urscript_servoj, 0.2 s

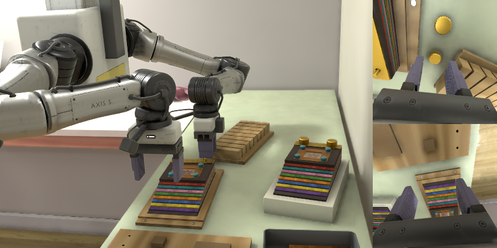R joints 64 86 -67 137 87 -89 -40, 327 -374 145, 0 0 -100, -100 0 0, 70. L joints 67 19 -87 120 68 -97 100, 350 -2 48, 0 0 -100, -1 100 0, 41. Torso joints 379. Base. Camera 610 -1207 524, -24 92 -30, 97 23 -6
servoj([1.1242, 1.4961, -1.1761, 2.3849, 1.5134, -1.5572, -0.6898]) # right
rq_move(64) # right
servoj([1.1619, 0.3230, -1.5170, 2.0939, 1.1950, -1.6908, 1.7443]) # left
rq_move(145) # left
set_torso([0.379])
set_base([0.000, 0.000, 0.0000])

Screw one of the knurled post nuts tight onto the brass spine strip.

servoj([1.1518, 0.3240, -1.5268, 2.0870, 1.1801, -1.6815, 1.7399]) # left
rq_move(167) # left
